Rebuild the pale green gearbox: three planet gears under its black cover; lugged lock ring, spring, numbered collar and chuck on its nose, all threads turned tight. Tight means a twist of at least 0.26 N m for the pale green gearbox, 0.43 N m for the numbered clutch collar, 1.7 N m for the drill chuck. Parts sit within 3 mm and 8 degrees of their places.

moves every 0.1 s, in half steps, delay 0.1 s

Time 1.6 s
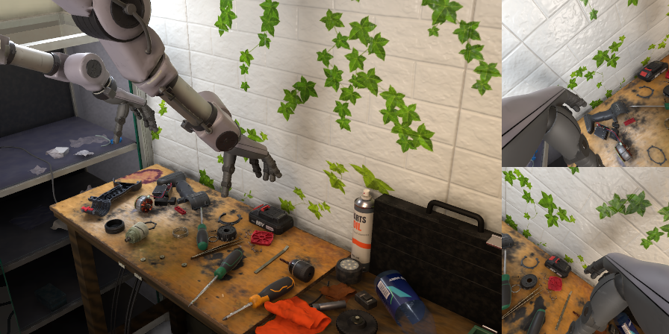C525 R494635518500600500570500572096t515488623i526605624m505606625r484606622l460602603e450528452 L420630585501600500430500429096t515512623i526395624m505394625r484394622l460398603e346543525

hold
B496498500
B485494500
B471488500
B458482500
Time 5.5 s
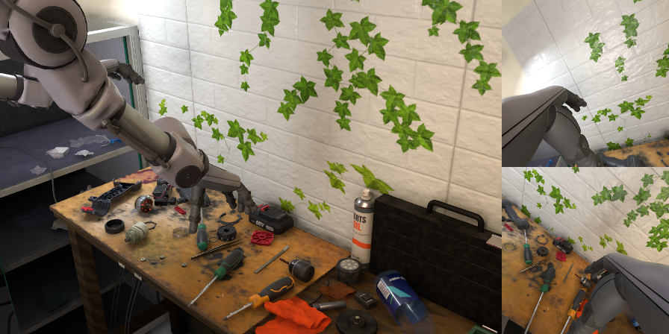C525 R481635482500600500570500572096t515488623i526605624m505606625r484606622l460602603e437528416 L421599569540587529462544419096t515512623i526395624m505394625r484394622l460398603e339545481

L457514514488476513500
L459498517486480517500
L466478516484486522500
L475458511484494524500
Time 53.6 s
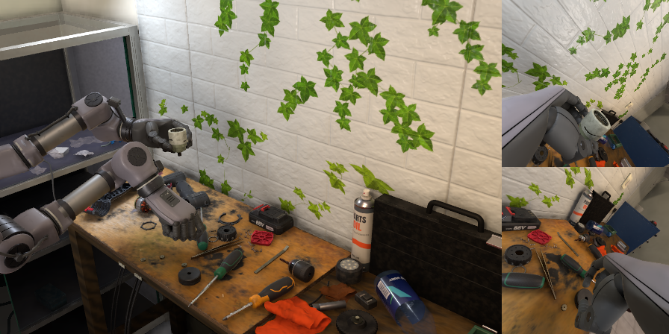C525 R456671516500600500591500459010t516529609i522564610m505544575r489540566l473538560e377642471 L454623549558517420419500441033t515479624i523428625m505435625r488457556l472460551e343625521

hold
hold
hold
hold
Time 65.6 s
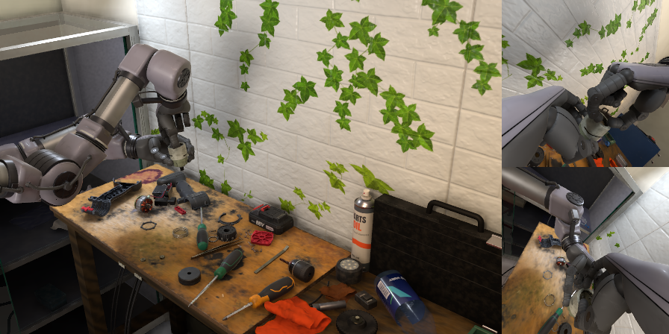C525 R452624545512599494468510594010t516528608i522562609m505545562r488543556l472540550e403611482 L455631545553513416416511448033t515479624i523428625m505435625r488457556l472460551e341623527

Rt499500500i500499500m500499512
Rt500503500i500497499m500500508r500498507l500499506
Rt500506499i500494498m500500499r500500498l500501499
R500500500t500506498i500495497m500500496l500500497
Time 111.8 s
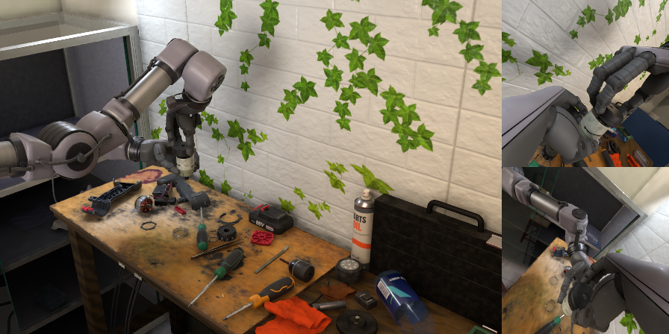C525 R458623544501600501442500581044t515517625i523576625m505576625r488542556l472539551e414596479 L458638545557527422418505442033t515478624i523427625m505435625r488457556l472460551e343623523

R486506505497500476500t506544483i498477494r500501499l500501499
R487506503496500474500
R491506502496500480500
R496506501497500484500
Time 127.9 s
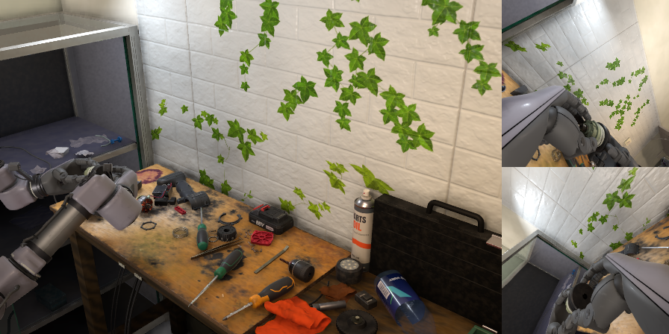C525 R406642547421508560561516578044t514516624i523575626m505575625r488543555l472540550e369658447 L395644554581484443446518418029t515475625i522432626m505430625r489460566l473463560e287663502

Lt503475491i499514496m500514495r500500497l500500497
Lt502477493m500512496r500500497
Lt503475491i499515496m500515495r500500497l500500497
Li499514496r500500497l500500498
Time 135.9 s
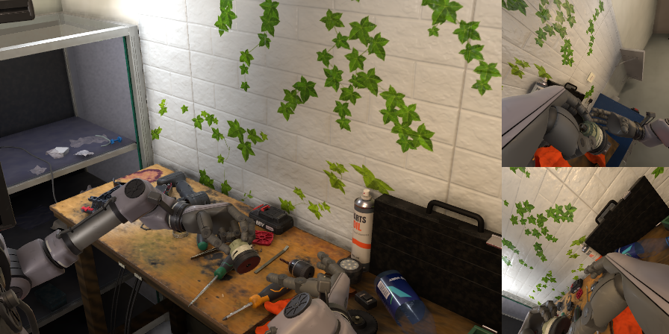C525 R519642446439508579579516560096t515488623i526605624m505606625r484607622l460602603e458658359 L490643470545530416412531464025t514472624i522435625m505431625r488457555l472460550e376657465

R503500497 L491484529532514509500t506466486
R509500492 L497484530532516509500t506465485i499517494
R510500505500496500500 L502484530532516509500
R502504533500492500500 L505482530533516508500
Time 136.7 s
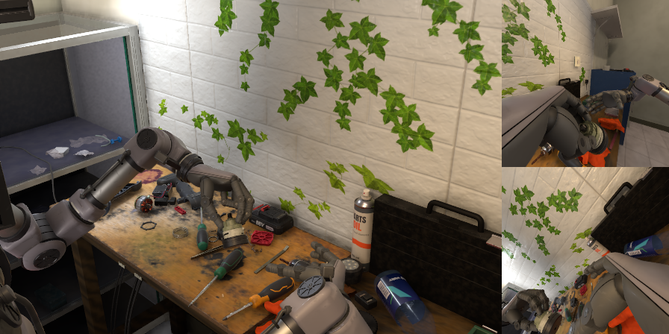C525 R518645459431507572572516568096t515488623i526605624m505606625r484607622l460602603e462654367 L487638483520573434404527501025t515472624i522435625m505431625r488457555l472460550e389647482

R483516608499482498500 L526488533533516508500
R483516605499482498500 L535494533533514508500
R483516600500482500500 L545498533533514508500
R484514591500484500500 L553500536535516509500
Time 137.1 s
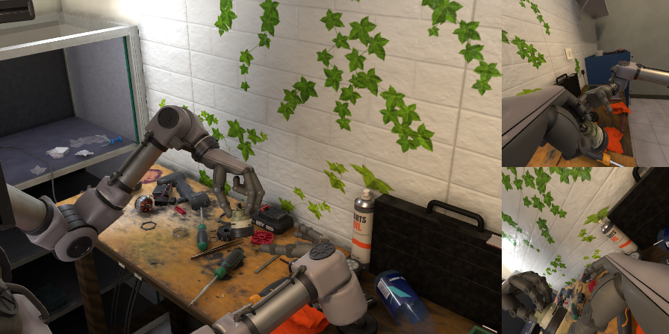C525 R513648482421507561561516578096t515488623i526605624m505606625r484607622l460602603e469642383 L493637491508588452403519517025t515472624i522435625m505431625r488457555l472460550e406643482

R489512573499488498500 L557498535532514509500
R494508553499492498500 L555500532528512508500
R495506531499496498500 L544502526524510506500
R498504513 L530502519520508504500
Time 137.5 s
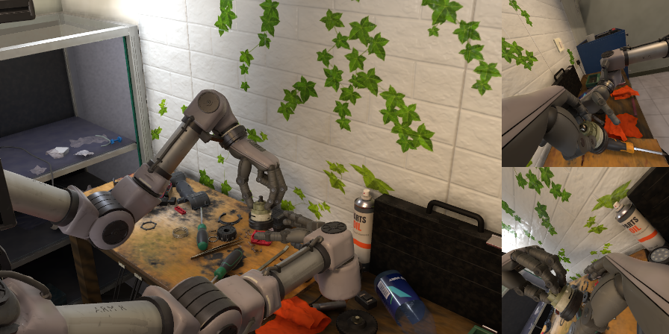C525 R510650496416507553554515583096t515488623i526605624m505606625r484607622l460602603e481624393 L504638499498596472405507530025t515472624i522435625m505431625r488457555l472460550e426634478

L518500511513504502500
L507500505
hold
hold
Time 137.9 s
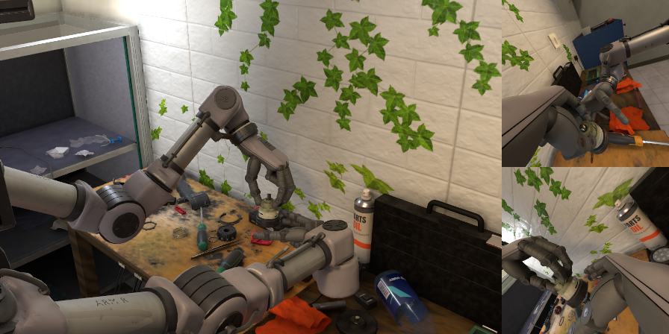C525 R510651497416508553554516583096t515488623i526605624m505606625r484607622l460602603e483620395 L507638502496598479406503533025t515472624i522435625m505431625r488457555l472460550e433629476

L512502492
L524504482
L537506473
L546508468
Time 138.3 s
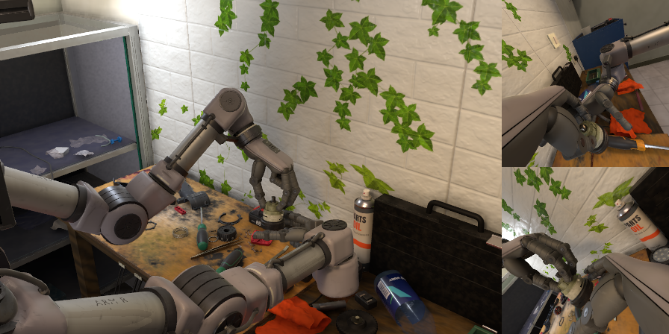C525 R510651497416508553554516583096t515488623i526605624m505606625r484607622l460602603e483620395 L510639499496598479406503533025t515472624i522435625m505431625r488457555l472460550e435629474

L547506469
L542504472
L530500479
L521500487
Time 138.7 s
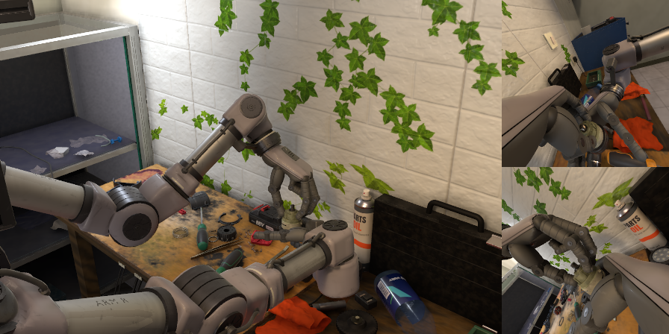C525 R510651497416508553554516583096t515488623i526605624m505606625r484607622l460602603e483620395 L520641493496598479406503533025t515472624i522435625m505431625r488457555l472460550e441626468

hold
L504498499
hold
L502498499
Rt501506502m500492501r501494500
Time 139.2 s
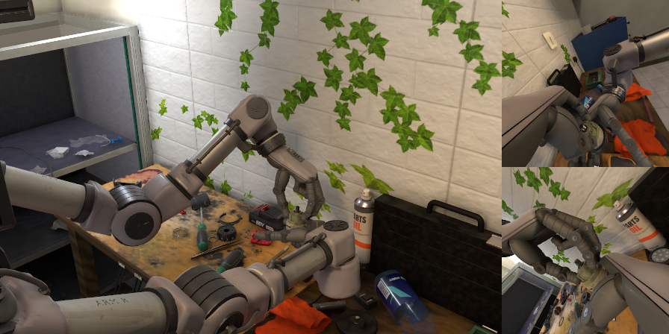C525 R510651496416508553554516583096t515488623i526605624m505606625r484607622l460602603e483620394 L521641492496598479406503533025t516473624i522435625m505431625r488457555l472460550e443625467

Rt503518502i500499500m500482501r501486502
Rt504528503m500482501r502482503
Rt505541501m500485501r502483501
Rt506541494i500503499m500487501r501484500
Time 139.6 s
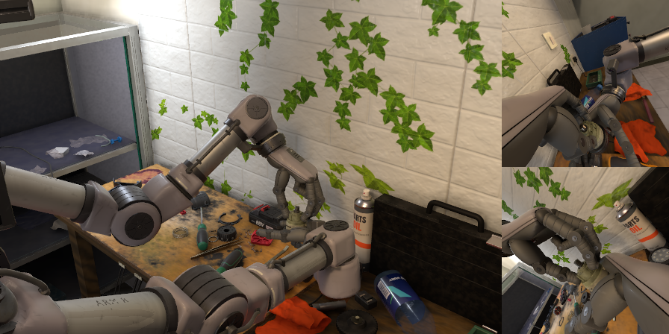C525 R510651496416508553554516583076t517505626i526602626m505590626r485593624l460602603e483620394 L521641492496598479406503533025t516473624i522435625m505431625r488457555l472460550e443625467

Rt506542486m500487500r501485500
Rt506539479m500486499r501487500 Lt503464485
Rt505533473m500486498r501488500
Rt504528469m500486497r501487499
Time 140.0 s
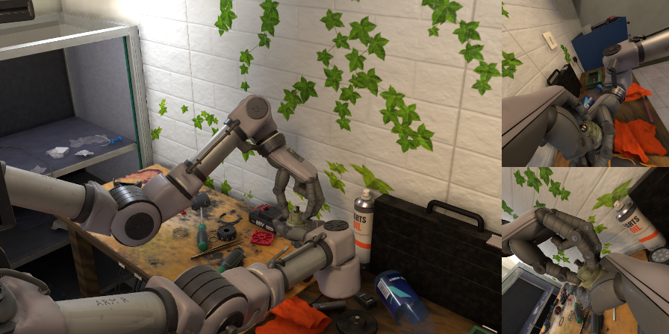C525 R510651496416508553554516583018t525555615i526603625m505574627r487573624l460602603e483620394 L521641492496598479406503533025t515473624i522435625m505431625r488457555l472460550e443625467

Rt502525467m500487497r501487498
Rt502522466m500487497r501489498
Rt501521466m500488498
Rt501520468m500489499
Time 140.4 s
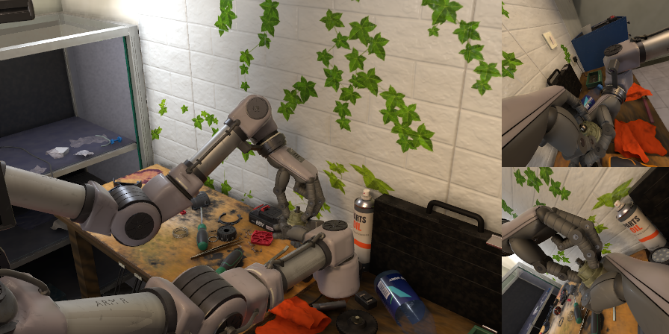C525 R510651497416508554554516583005t528565604i526604625m505566625r488557622l460602603e483620395 L521641492496598479406503533025t515472624i522435625m505431625r488457555l472460550e443625467

Rt500519472i500501500m500490500
Rm500484492
hold
Rm500487493
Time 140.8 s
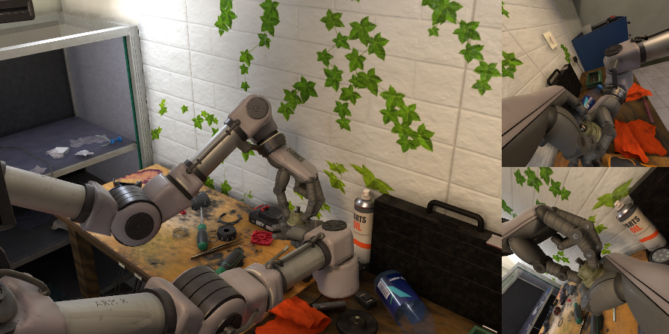C525 R510651497416508554554515583003t528565600i526604625m505561625r489554622l460602603e483620395 L521641492496598479405503533024t516472624i522434625m505432625r488457555l472460550e443625467

Rm500493498
Rm500495499
hold
Rm500494499
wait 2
Lt501478493i499510497m500512495
Lt500496499i500502499m500502499
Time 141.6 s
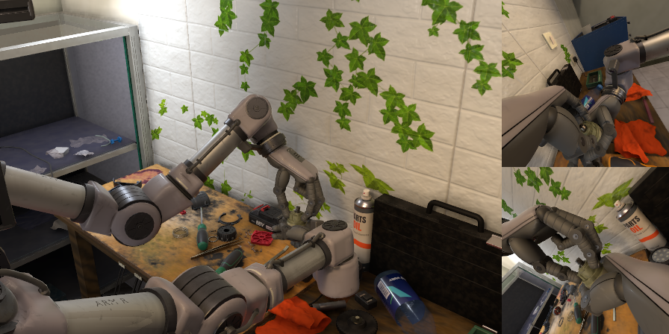C525 R510651497416508554554515583003t528564600i526605625m505560623r489554622l460602603e483620395 L521641492496598479406503533025t516472624i522434625m505432625r488457555l472460550e443625467

Lt500501500i500499500m500499500
hold
Lt500500499m500499500
Lt500500499i500499500
Lt500503500i500496500m500496500
Lt500508500i501492500m500493500r500502504l500501504
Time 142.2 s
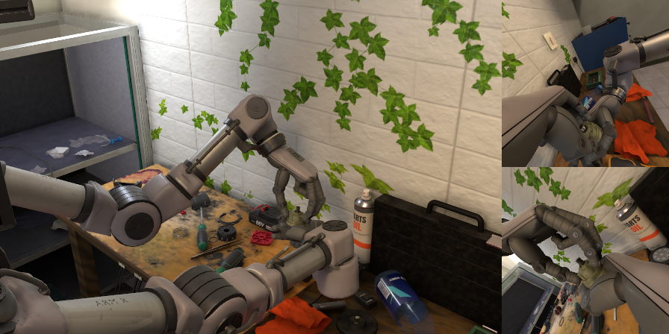C525 R510651497416507553554516583003t528565600i526605625m505560623r489554622l460602603e483620395 L522640492496598479406503533029t516475624i522433625m505430625r488457555l472460550e443625467

Lt499512500i501490500m500490500r500503506l501502505
Lt499508500i501492500r500502508l501502506
Ll500501505
Lm500500501r500500504
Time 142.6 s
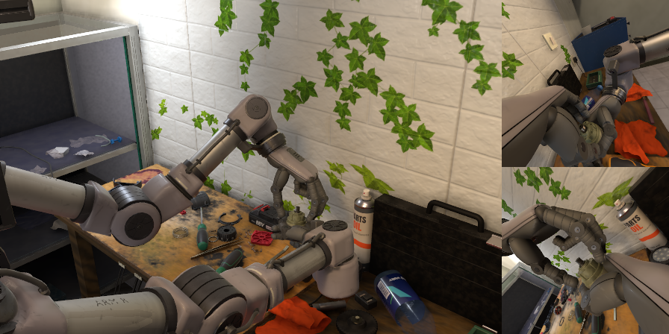C525 R510651497416507553554516583003t528565599i526605625m505560623r489554622l460602603e483620395 L522640492496598479406504533050t515486624i523422625m505420625r489460562l473462555e443625467

Lm500501500l500500502
Lm500501500
Lr500500501
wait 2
L501490502
L501476504
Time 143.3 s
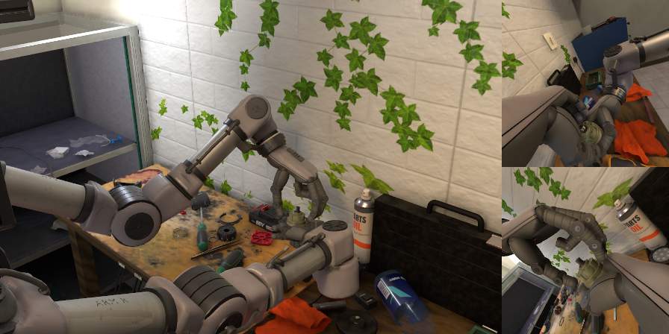C525 R510651497416507553554516583003t528565599i526605625m505560623r489554622l460602603e483620395 L522640492496598479406504533051t515486624i523421625m505420625r489460566l473462559e443625467

L502464509
L502458509
L501462507
L500470506
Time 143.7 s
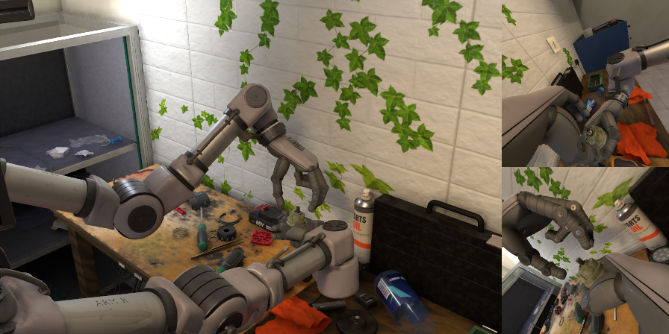C525 R510651497416507553554516583003t528565600i526605625m505560623r489554622l460602603e483620395 L522634493496598479406504533051t515486624i523421625m505420625r489460566l473462559e444621469

L500484503
L501494502
hold
hold
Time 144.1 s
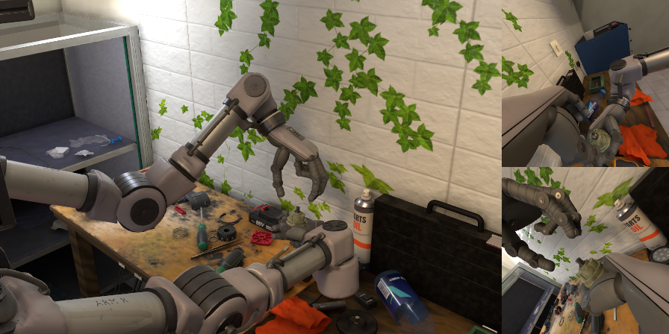C525 R510651497416507553554516583003t528565599i526605625m505560623r489554622l460602603e483620395 L522630494496598479406504533051t515486624i523421625m505420625r489460566l473462559e445619470

Lt500500501i500499501m500501500
Lt500506502i501492502m500510497
Lt500515501i502484501m500529479
Lt500521499i502480499m500533460
Lt500519497i501484497m500520461
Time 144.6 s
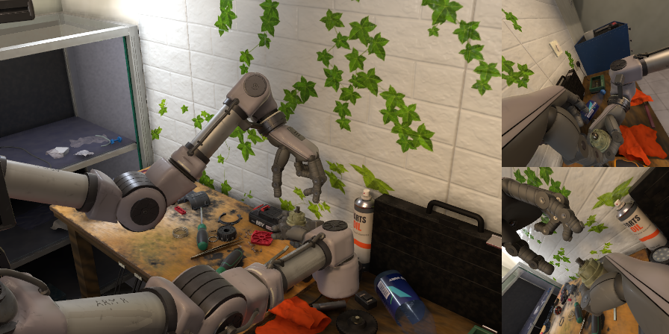C525 R510651497416507553554516583003t528565599i526605625m505560623r489554622l460602603e483620395 L522630494496598479406504533057t515497626i525408627m505443611r489460566l473462559e445619470

Li501491498m500506474
hold
Lm500501494
hold
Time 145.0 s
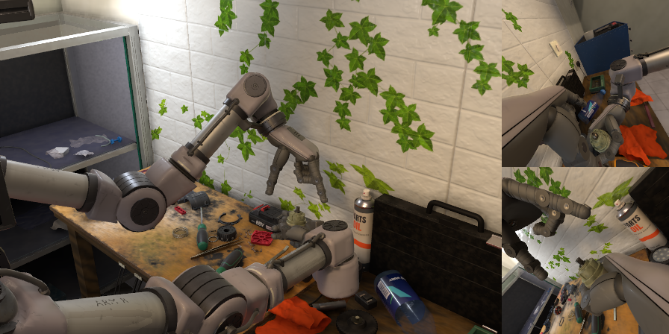C525 R510651497416507553554516583003t528565599i526605625m505560623r489554622l460602603e483620395 L522630494496598479406504533072t515512623i526395624m505456576r489460566l473462559e445619470

hold
L485498510t500491502i499503501
L469498522503500500500t500487502i499507501
L449496536503498500500t500486501i499510501
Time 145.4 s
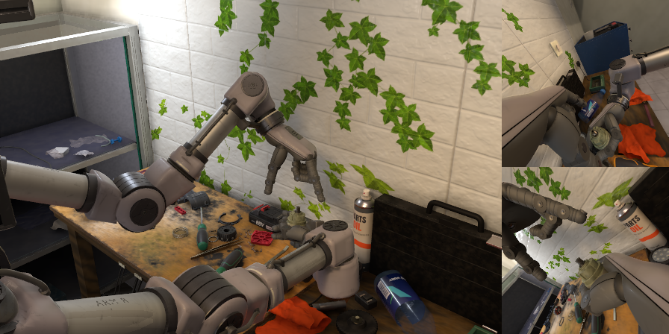C525 R510651496416507553554516583003t528565600i526605625m505560623r489554622l460602603e483620395 L520629495496598479406503533066t515508624i526397625m505456574r489460566l473462559e445619470

L437494547503496500500t500488495i499510500
L424496556503496500500t500490491i499509498
L414500562504496499500t500490487i499509493
L412508564506496500500i499510489
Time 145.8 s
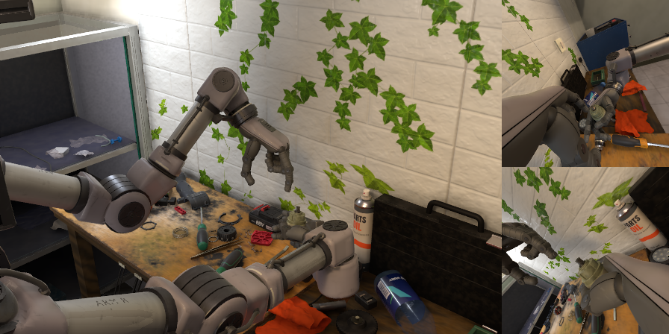C525 R510651496416507553554516583003t528565599i526605625m505560623r489554622l460602603e483620395 L505628506497598482405503530042t515490618i524411625m505456574r489460566l473462559e435624478

L414516562504496502500t500496493i499509486
L416528562503496500500t500497496i500504493
L419538563504496499500t500499499i500502497
L421548559506496500500t501495499i500504500m500500499r500500499
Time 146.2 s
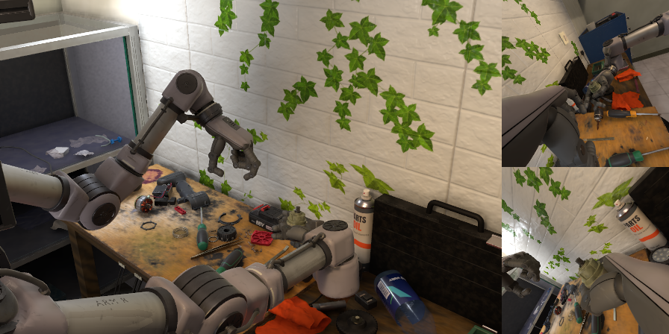C525 R510651497416507553554516583003t528565599i526605625m505560623r489554622l460602603e483620395 L487633519498599486404502527030t515484609i524422611m505456574r489460566l473462559e417630490

L424554556506496500500t500500499i500501498m500500501r500499500
L428556555504494499500t500497499i500504498m500501500
L428556558504494499500t500502500i500499499m500500501r500500501
L428556558506496500500i500499500
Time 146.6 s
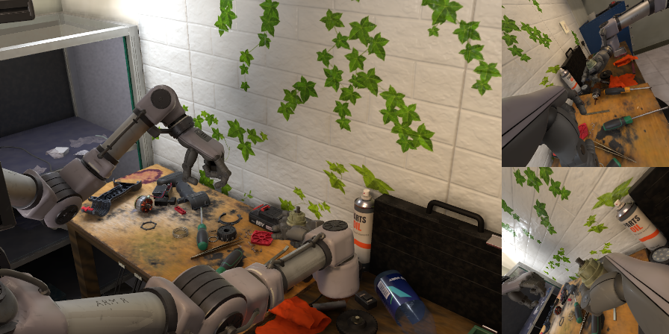C525 R510651496416507553554516583003t528565600i526605625m505560623r489554622l460602603e483620395 L470645531499599490403501524026t515482608i523425609m505457574r489459566l473462559e395632497

L425558557506496500500
L428556555504496499500
L427556556504494499500
L425558557506494500500
